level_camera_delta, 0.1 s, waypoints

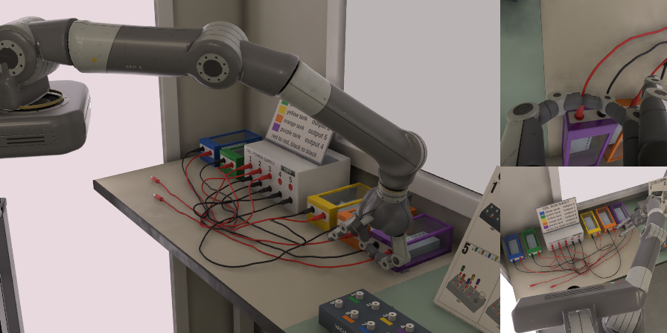R 257 769 1424, -9 96 27, -61 -27 75, 0, tips 0 -14 159, 30 103 173, 0 8 160, -30 95 176. Base. Camera 1590, -1 36 93, 100 1 0

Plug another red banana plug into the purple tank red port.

R507498506501500498500t500507495i500504497m500489494r500500500 B500500500
